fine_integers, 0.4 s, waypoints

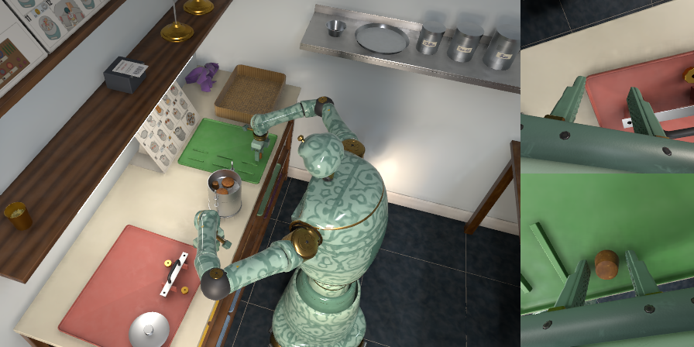R 534 -315 19, -1 1 -100, 13 -99 -1, 46. L 420 298 91, 0 1 -100, 31 95 1, 54. Base. Camera -116 998 1556, 29 -59 -75, -88 -47 4
53434,-31499,1888,-31280,-1978,74,4640,42025,29765,9069,-4956,-30975,-161,5387,0,0,0

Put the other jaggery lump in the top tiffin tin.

53483,-31524,1746,-31314,-1985,-44,2540,42024,29753,9076,-4984,-30990,-156,5387,-5,1,2
